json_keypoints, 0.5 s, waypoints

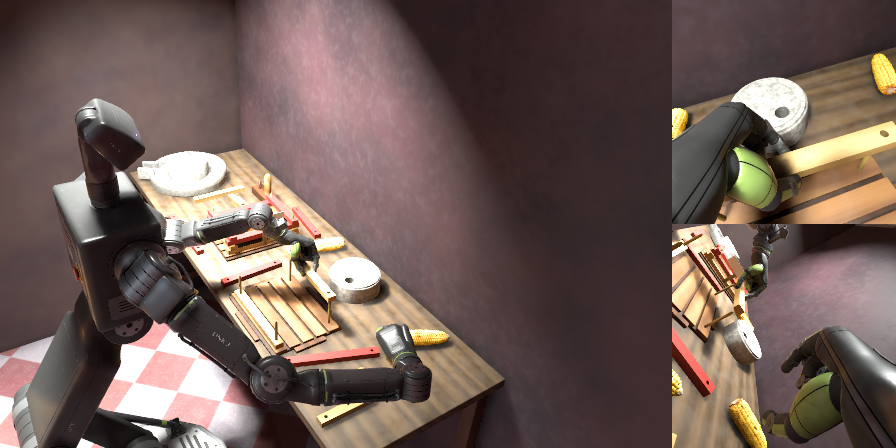R 541 -414 181, 51 46 -73, 1 84 54, 30, tips 15 16 124, 15 78 125, 6 44 74, -10 40 66, -21 39 60. L 555 4 132, 0 -48 -88, -100 0 0, 11, tips 14 -29 124, 16 -65 125, 6 -45 63, -10 -43 56, -21 -41 52. Base. Camera -165 -1171 1175, 48 70 -53, 84 -54 5
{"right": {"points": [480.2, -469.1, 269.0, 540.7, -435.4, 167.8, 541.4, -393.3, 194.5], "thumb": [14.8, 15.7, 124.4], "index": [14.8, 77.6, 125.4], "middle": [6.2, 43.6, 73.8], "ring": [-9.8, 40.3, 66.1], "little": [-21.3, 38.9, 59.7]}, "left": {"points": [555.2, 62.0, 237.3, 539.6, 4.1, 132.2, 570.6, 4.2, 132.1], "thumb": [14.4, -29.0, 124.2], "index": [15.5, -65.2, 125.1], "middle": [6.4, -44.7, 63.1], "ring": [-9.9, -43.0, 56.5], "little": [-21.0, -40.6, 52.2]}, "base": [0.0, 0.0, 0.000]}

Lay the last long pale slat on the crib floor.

{"right": {"points": [480.2, -469.1, 269.0, 540.6, -435.6, 167.7, 541.3, -393.2, 194.6], "thumb": [14.7, 15.9, 124.4], "index": [14.8, 77.5, 125.4], "middle": [6.2, 44.0, 73.1], "ring": [-9.8, 40.2, 66.0], "little": [-20.6, 39.0, 59.3]}, "left": {"points": [554.8, 62.5, 189.8, 545.9, 3.0, 85.5, 565.9, 3.7, 85.4], "thumb": [15.2, -39.3, 121.0], "index": [16.5, -55.1, 122.5], "middle": [6.4, -44.2, 63.7], "ring": [-10.2, -42.5, 56.0], "little": [-21.0, -41.3, 52.0]}}
